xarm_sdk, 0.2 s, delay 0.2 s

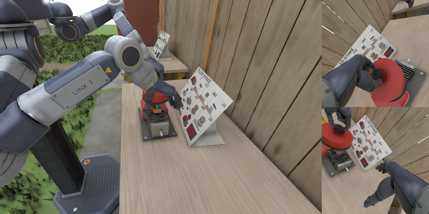R 464 -289 320, 0 1 -100, 91 42 0, 96, tips 15 -12 123, 21 106 124, 4 107 126, -13 107 122, -28 105 102. L 502 13 279, 0 1 -100, -90 44 1, 15, tips 16 -26 123, 15 -69 125, 7 -44 66, -10 -40 59, -21 -40 53. Base. Camera 380 -688 606, 18 81 -56, 98 -20 1
right.set_servo_cartesian([464.1, -289.4, 320.1, 179.9, -0.4, 115.0])
right.set_gripper_position(850)
right.move_thumb(14.8, -12.4, 122.9)
right.move_index(21.3, 105.6, 123.9)
right.move_middle(4.4, 106.8, 125.6)
right.move_ring(-12.6, 106.9, 121.7)
right.move_little(-28.4, 104.7, 102.0)
left.set_servo_cartesian([502.1, 12.8, 278.9, 179.6, 0.5, -116.3])
left.set_gripper_position(134)
left.move_thumb(16.1, -26.4, 123.5)
left.move_index(15.3, -69.5, 125.1)
left.move_middle(6.5, -43.7, 65.6)
left.move_ring(-9.6, -39.8, 58.6)
left.move_little(-21.2, -40.0, 53.0)
base.move(0.0, 0.0, 0.0)

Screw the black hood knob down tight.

right.set_servo_cartesian([463.6, -289.3, 320.3, 179.9, -0.4, 115.0])
right.move_thumb(15.6, -12.6, 123.3)
right.move_index(21.5, 106.0, 124.7)
right.move_middle(4.4, 107.3, 125.0)
right.move_ring(-12.6, 107.1, 121.6)
right.move_little(-28.4, 104.9, 102.1)
left.set_servo_cartesian([500.8, 12.8, 279.4, 179.6, 0.0, -132.3])
left.set_gripper_position(163)
left.move_thumb(16.8, -23.1, 123.6)
left.move_index(15.7, -71.2, 125.1)
left.move_middle(6.6, -43.7, 66.6)
left.move_ring(-9.6, -39.8, 59.7)
left.move_little(-21.2, -40.0, 54.0)
base.move(-0.1, -0.1, 0.0)
